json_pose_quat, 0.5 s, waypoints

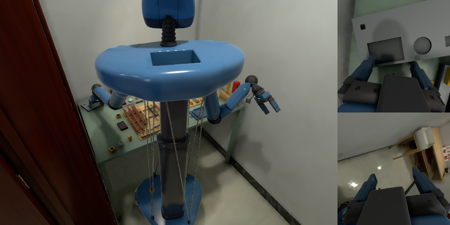R -2 -637 1090, -61 -47 -64, -71 -3 70, 94. L 615 547 830, 30 24 -92, 33 -93 -14, 94. Base. Camera -889 134 1851, 78 -11 -61, -15 -99 -1
{"right": {"position": [-0.002, -0.637, 1.090], "rotation": [0.410, 0.710, -0.562, -0.105], "gripper": 0.094}, "left": {"position": [0.615, 0.547, 0.830], "rotation": [0.098, -0.968, -0.154, -0.171], "gripper": 0.094}, "base": [0.000, 0.000, 0.000]}

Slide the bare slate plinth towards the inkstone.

{"right": {"position": [-0.003, -0.636, 1.092], "rotation": [0.411, 0.710, -0.562, -0.104]}, "left": {"position": [0.592, 0.537, 0.824], "rotation": [0.116, -0.945, -0.264, -0.154]}, "base": [0.000, 0.000, -0.001]}
